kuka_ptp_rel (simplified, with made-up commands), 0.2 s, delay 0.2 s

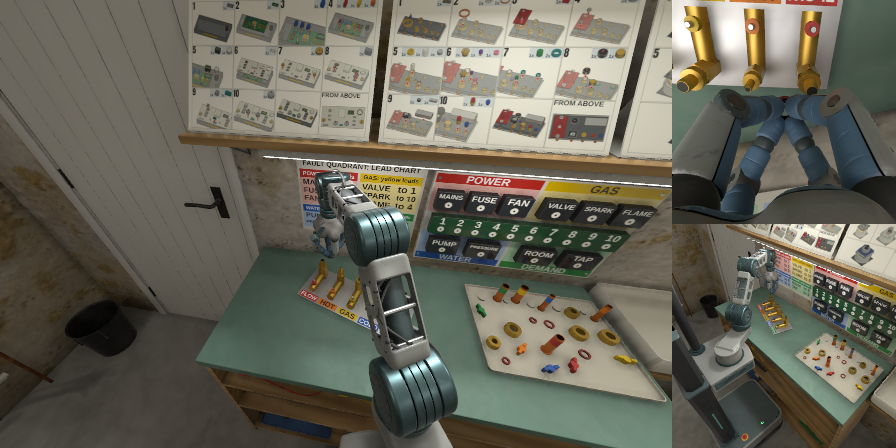R joints -31 1 35 70 1 75 -1, 608 312 152, 0 -1 -100, 87 50 -1, 7, tips 0 -13 158, 15 0 158, 0 13 158, -12 0 158. Torso joints 550. Base. Camera 25 180 735, 78 15 -61, 19 -98 0

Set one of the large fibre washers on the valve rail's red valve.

PTP_REL {A1 -0.28, A2 -0.50, A3 0.84, A4 0.18, A5 1.80, A6 -1.01, A7 -0.80}
GRIP(0.0)
